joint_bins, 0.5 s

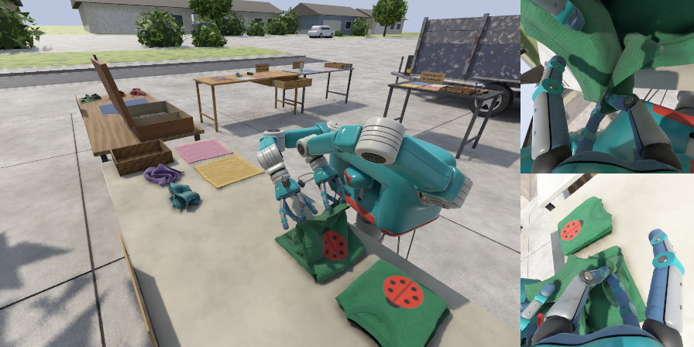R joints 95 22 -61 72 -64 62 -54, 470 142 159, -17 73 -66, 40 -56 -72, 0, tips 0 -5 124, 75 0 122, 0 8 123, -76 0 122. L joints 131 24 -98 100 -45 110 28, 307 107 157, -17 71 -68, 41 -58 -70, 0, tips 0 5 122, 75 0 122, 0 -7 125, -83 0 119. Torso joints 298. Base. Camera 797 642 640, -32 -81 -49, -93 37 -1

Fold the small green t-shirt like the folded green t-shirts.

106 142 121 142 121 125 116 0 128 128 128 128 128 128 128 128 128 128 128 128 111 102 125 106 113 109 130 0 128 128 128 128 128 128 128 128 128 128 128 128 128 128 128 128
